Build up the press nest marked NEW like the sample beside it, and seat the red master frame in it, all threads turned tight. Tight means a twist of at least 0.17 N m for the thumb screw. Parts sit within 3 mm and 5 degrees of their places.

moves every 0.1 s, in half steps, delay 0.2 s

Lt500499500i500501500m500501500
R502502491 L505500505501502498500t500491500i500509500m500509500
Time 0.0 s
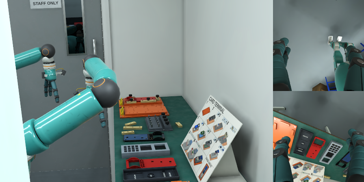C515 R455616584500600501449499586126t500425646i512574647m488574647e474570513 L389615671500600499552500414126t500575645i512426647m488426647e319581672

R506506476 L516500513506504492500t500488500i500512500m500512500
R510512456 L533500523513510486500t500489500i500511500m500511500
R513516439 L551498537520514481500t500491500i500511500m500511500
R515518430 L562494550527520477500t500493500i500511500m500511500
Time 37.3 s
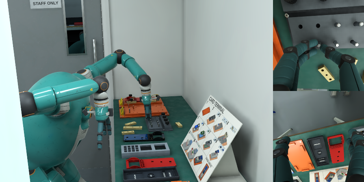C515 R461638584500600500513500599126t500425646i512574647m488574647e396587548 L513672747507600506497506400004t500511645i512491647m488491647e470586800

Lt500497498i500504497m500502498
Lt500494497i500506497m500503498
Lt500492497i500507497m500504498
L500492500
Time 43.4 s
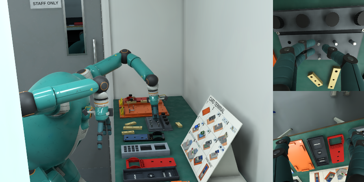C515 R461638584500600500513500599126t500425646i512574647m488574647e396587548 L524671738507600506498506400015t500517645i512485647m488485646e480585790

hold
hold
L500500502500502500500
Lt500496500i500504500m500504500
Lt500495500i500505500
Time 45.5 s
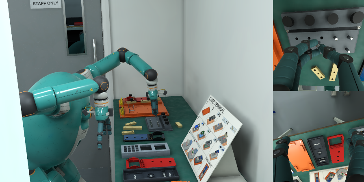C515 R461638584500600500513500599126t500425646i512574647m488574647e396587548 L523661740508600506497506400000t500508645i512491647m488497645e476582793

L460498595502490500500
L457500600502490500500
L457500598502488500500
L455500598502488500500
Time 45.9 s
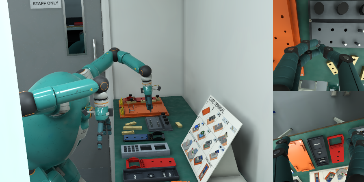C515 R461638584500600500513499599126t500425646i512574647m488574647e396587548 L514660759508599507505507400000t500508645i512491647m488497645e462583805

L457498598504490499500t500494498i500510496
L457498598504490499500
L457500598502488500500
L457500598502488500500e412532520
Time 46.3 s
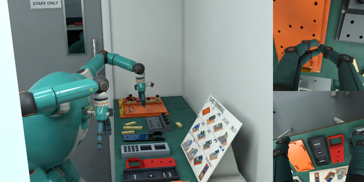C515 R461638584500600501513499599126t500425646i512574647m488574647e396587548 L505660780508599509513508401000t500507645i512491647m488497645e443588816

L458498595502490500500
L464500584502490500500
L468502570504492499500
L479514547502494500500
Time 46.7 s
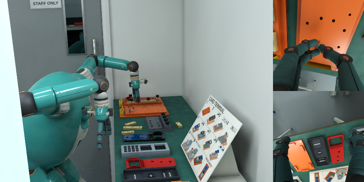C515 R461638584500600500513499599126t500425646i512574647m488574647e396587548 L495660801508599510521508403000t500507645i512491647m488497645e423595821

L488526526
L495532512e500508500
L499526502502500501500
L502514500
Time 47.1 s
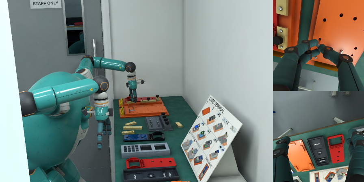C515 R461638584500600500513500599126t500425646i512574647m488574647e396587548 L491664810508599511525509403000t500507645i512491647m488497645e415596821

hold
hold
hold
L500502498500508498500
L501504498498514499500
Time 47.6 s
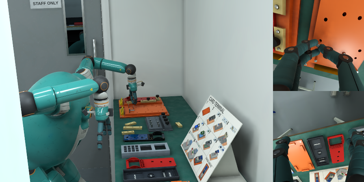C515 R461638584500600500513500599126t500425646i512574647m488574647e396587548 L491667810507599512524510404000t500507645i512491647m488497645e416597821

L501506498498516500500
L501506498500516500500t500495498i500511495
L501506498500510498500
L498504500
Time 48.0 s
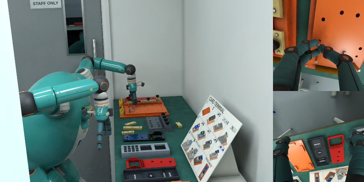C515 R461638584500600500513500599126t500425646i512574647m488574647e396587548 L492668809509599510515509402000t500507645i512491647m488497645e415597821

L498504500
L500506500
L500508500
L500506500
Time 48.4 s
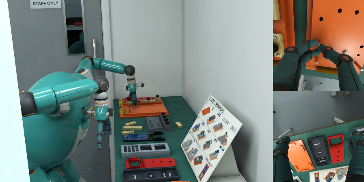C515 R461638584500600500513500599126t500425646i512574647m488574647e396587548 L491668809510599509512508401000t500508645i512491647m488497645e414597821

hold
hold
Lt500496498i500508496
L500500500t500499500i500503499
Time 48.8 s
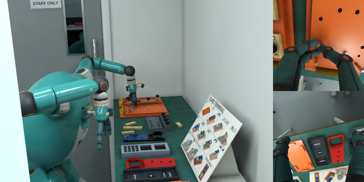C515 R461638584500600500513500599126t500425646i512574647m488574647e396587548 L492669809510599510512508401000t500508645i512491647m488497645e415597821

Lt500501500i500499500m500499500
L500496500t500502500i500498500m500497500
L500484498t500503500i500497500m500496500
L501472496t500504500i500496500m500495501
L506472482500502500500t500507500i500495499m500492501
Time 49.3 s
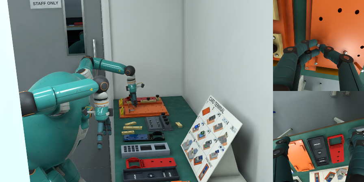C515 R461638584500600500513500599126t500425646i512574647m488574647e396587548 L491669809510599510512508401000t500510645i512489647m488495645e415597821

L511480464499504502500t500505500m500492501e523498500
L521490437499504502500m500494501e542496502
L526498417498504500500i500499500m500496501
L530500406498506500500t500501500
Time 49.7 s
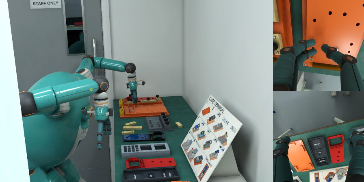C515 R461638584500600500513500599126t500425646i512574647m488574647e396587548 L494663801509599509510508401013t500516645i512484646m488487646e419596821

L529504402499506502500
L530502399499506502500
L531500401498506500500
L531500401498506500500
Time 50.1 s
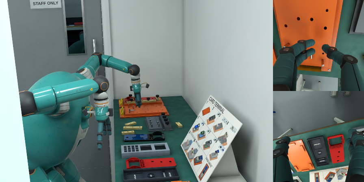C515 R461638584500600500513500599126t500425646i512574647m488574647e396587548 L500663780509599508506508400015t500517645i512484646m488485646e436590818

L531502401498506500500
L531502401498506500500
L529502402497506503500
L528502406e580476440
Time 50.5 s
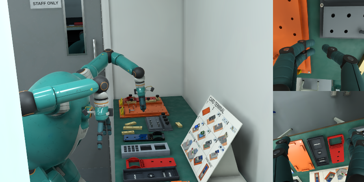C515 R461638584500600500513500599126t500425646i512574647m488574647e396587548 L506664762509599507502507400015t500517645i512484646m488485646e451586812

L528502415498504500500e569478439
L523504428498504500500
L515512447498504500500
L510524473
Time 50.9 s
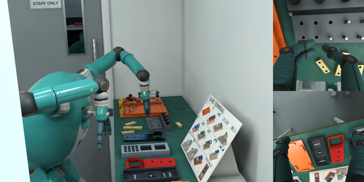C515 R461638584500600500513500599126t500425646i512574647m488574647e397587548 L512664742507600506499506400015t500517645i512484646m488485646e469581799

L502534491
L500534500
L500524500
L500514500
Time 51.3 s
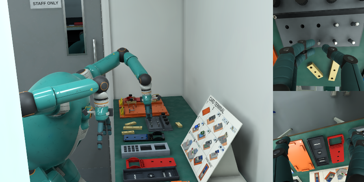C515 R461638584500600500513500599126t500425646i512574647m488574647e396587548 L514670737507600506497506400015t500517645i512484646m488485646e476582793

hold
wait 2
L500498500
Lt500496500i500504500m500503500
L500498500t500495500i500505500m500504500
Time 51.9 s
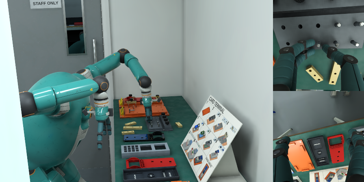C515 R461638584500600500513500599126t500425646i512574647m488574647e396587548 L514672737507600506497506400015t500517645i512484646m488485646e477584793

Lm500504500
Lt500495500i500505500m500504500
Lt500495500i500505500m500504500
Lt500495500i500505500m500504500
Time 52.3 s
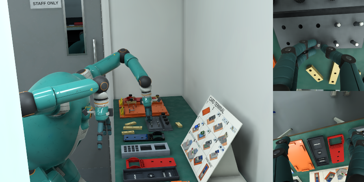C515 R461638584500600500513500599126t500425646i512574647m488574647e396587548 L514672737507600506497506400007t500513645i512488646m488488646e477584793

Lt500501500i500501500m500505500
Lt500501499i500500499m500505500
Lt500496498i500504498m500501499
Lt500492497i500506498m500502498
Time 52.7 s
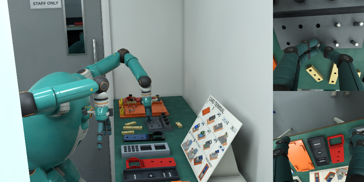C515 R461638584500600500513500599126t500425646i512574647m488574647e396587548 L514672737508600506497506400001t500509646i512490647m488492646e477584793

L500498500t500489496i500508497m500503497
L500486500t500491497
L499470502t500493497i500509496m500502499
L497454505
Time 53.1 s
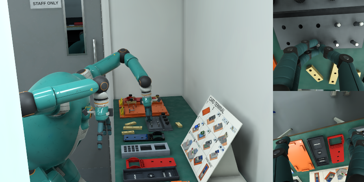C515 R461638584500600500513500599126t500425646i512574647m488574647e396587548 L514672737507600506497506400000t500507645i512490647m488496645e477584793

L495446512500498502500e477478514
L486458533500494500500e465482523
L476478553502490500500e453498541
L465494575504488499500
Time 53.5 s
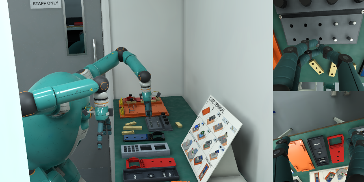C515 R461638584500600500513500599126t500425646i512574647m488574647e396587548 L513661739507600505499506400000t500507645i512490647m488496644e471579797

L461498588503484497500
L458500593501484498500
L459500591502484500500
L461500588504484499500
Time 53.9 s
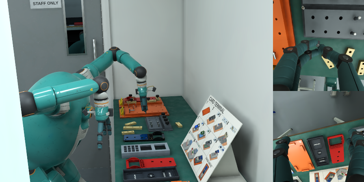C515 R461638584500600500513499599126t500425646i512574647m488574647e396587548 L505660756508599508509507401000t500507645i512490647m488496644e455584810

L462500584504484499500
L465500575504486499500
L474502560502488500500
L483516537
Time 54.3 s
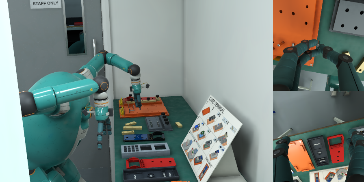C515 R461638584500600501513499599126t500425646i512574647m488574647e396587548 L498660772508599510519508402000t500507645i512490647m488496644e440589817

L490530519502498500500e486512503
L498530507
L500522502
L500514500
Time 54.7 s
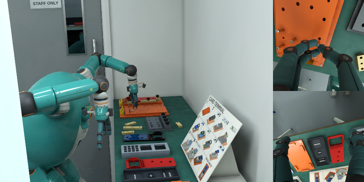C515 R461638584500600500513500599126t500425646i512574647m488574647e396587548 L493664781508599511524509403000t500507645i512490647m488496644e431593820

hold
hold
hold
L501504498502512500500t500495498i500510496
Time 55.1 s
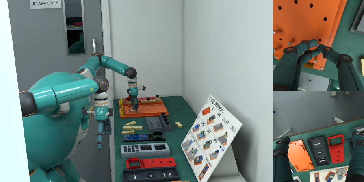C515 R461638584500600500513500599126t500425646i512574647m488574647e396587548 L493667781508599511525509403000t500507645i512490647m488496644e431592820

L505506497502522500500
L503506497501516498500
L500506500
L498506500500500500500
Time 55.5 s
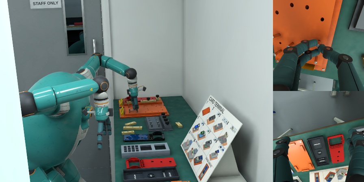C515 R461638584500600500513500599126t500425646i512574647m488574647e396587548 L494667781510599511515510402000t500507645i512490647m488496644e432592820

L498506500
L500506500
L500506500
L500506500
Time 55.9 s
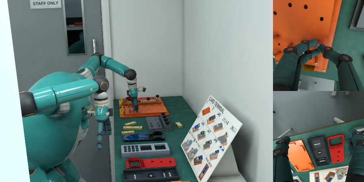C515 R461638584500600500513500599126t500425646i512574647m488574647e396587548 L494669781510599512514510402000t500507645i512490647m488496644e432592820

hold
hold
L500502500t500496498i500508497
L500500500t500499499i500503499m500501500
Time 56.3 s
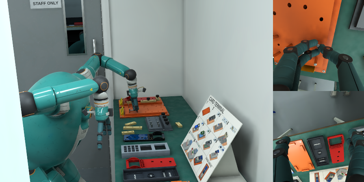C515 R461638584500600500513500599126t500425646i512574647m488574647e396587548 L494669781510599512514510402000t500507645i512490647m488496644e432592820

L500498500t500501500i500499500m500499500
L500494500t500502500i500498500m500497500
L500482500t500503500i500497500m500496500
L503470495t500504500i500496500m500495500
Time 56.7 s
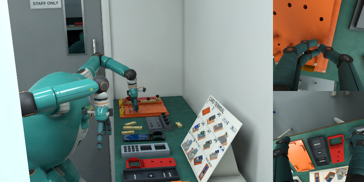C515 R461638584500600500513500599126t500425646i512574647m488574647e396587548 L494669781510599512514510402000t500508645i512489647m488496644e432592820

L513472478498502500500t500507500i500495500m500493501
L526482456498504500500i500497500m500493502
L539494432499506502500m500494502
L550500413499508502500
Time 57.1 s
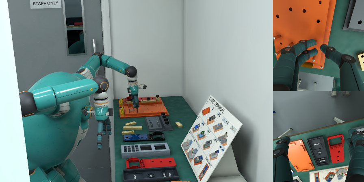C515 R461638584500600500513500599126t500425646i512574647m488574647e396587548 L496663778510599511514509401009t500514645i512485647m488490645e433592819

L554502404497510503500m500497501e608464448
L555502401497510503500e605462436
L556500403497508503500
L554502404497508503500
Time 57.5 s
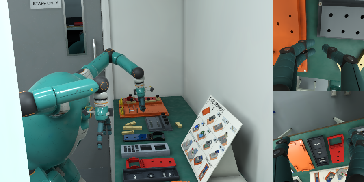C515 R461638584500600500513500599126t500425646i512574647m488574647e396587548 L506663759509599509507508401014t500516645i512484647m488485646e453585811

L552502404496508501500
L551502409496508501500
L542504423496508501500
L534510440498506500500
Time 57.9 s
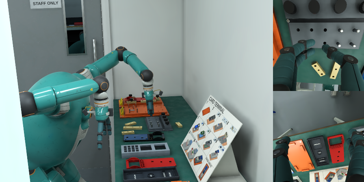C515 R461638584500600500513500599126t500425646i512574647m488574647e397587548 L520663736507600507501507400015t500516645i512484647m488485647e477580791

L520524466e528504464
L509536487500502500500
L501536498
L500528500
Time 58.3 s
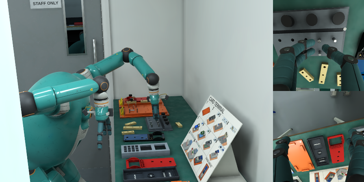C515 R461638584500600500513500599126t500425646i512574647m488574647e396587548 L525668728507600506498506400015t500517645i512484647m488485647e484582782

L498514500
hold
hold
hold
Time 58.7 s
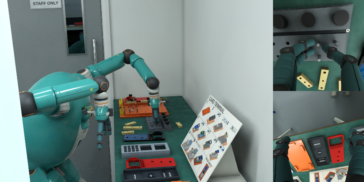C515 R461638584500600500513500599126t500425646i512574647m488574647e396587548 L524672728507600506497506400015t500517645i512484647m488485647e485583782

L502500501
L503500503t500497501i500505500m500504500
Lt500496501i500506500m500505500
Lt500495500m500505500
Lt500494500i500506500m500505500
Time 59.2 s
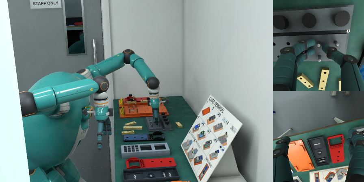C515 R461638584500600500513500599126t500425646i512574647m488574647e396587548 L525672728507600506497506400012t500515646i512486647m488486647e485583782

Lt500494500i500506500m500505500
Lt500495500i500506500m500505500
Lt500498499i500503499m500501500
Lt500496497i500505497m500502498
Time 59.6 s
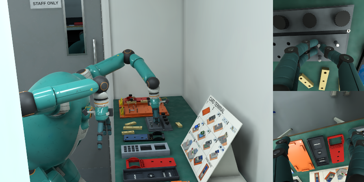C515 R461638584500600500513500599126t500425646i512574647m488574647e396587548 L525672728507600506497506400001t500510646i512491648m488492647e485583782

Lt500492496i500507496m500504498
Lt500491496i500508496m500505498
L500498500m500504498
L500482500i500510496
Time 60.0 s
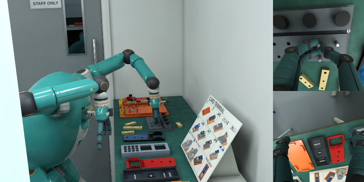C515 R461638584500600500513500599126t500425646i512574647m488574647e396587548 L525672728507600506497506400000t500509645i512491647m488495645e485583782

L500464500
L498450507500498498500
L494446518
L485462547500494500500
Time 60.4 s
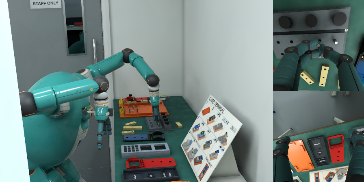C515 R461638584500600500513500599126t500425646i512574647m488574647e396587548 L525667728507600506497506400000t500508645i512491647m488497644e484582783

L478482574502490500500e452492554
L472496592503486497500e440500565
L470498601503484497500e433510569
L467500605502484500500e427518568
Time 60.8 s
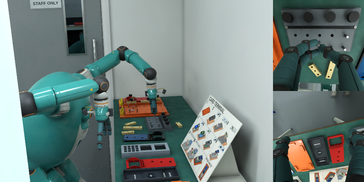C515 R461638584500600500513499599126t500425646i512574647m488574647e396587548 L521660740508599506503506400000t500508645i512491647m488497644e476579792

L467500603502484500500e421518563
L467500603504484499500
L470498601504486499500
L471500590504488499500
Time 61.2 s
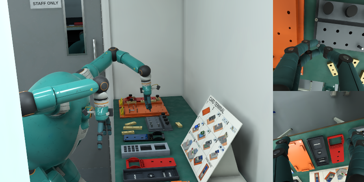C515 R461638584500600501513499599126t500425646i512574647m488574647e396587548 L514660762508599509515507401000t500508645i512491647m488497644e460582806

L476502574504490499500
L484514551502492500500
L493528529
L497532511502498500500
